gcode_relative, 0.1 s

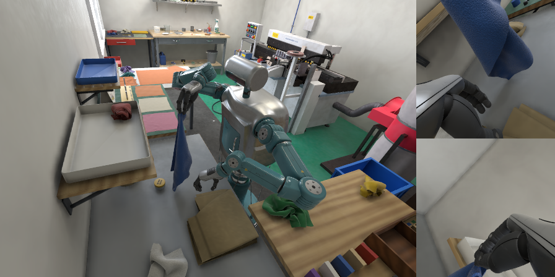R 461 116 462, 43 31 -85, 68 50 53, 0, tips 15 40 125, 21 46 124, 5 53 127. L 399 276 142, -1 0 -100, -92 39 1, 40, tips 15 -19 124, 21 -74 125, 4 -74 125. Base. Camera 663 806 860, -34 -73 -59, -92 37 7

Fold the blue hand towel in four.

T2 G91 G1 X0.0 Y0.0 Z0.0 A0.0 B0.0 C0.0 S40.2
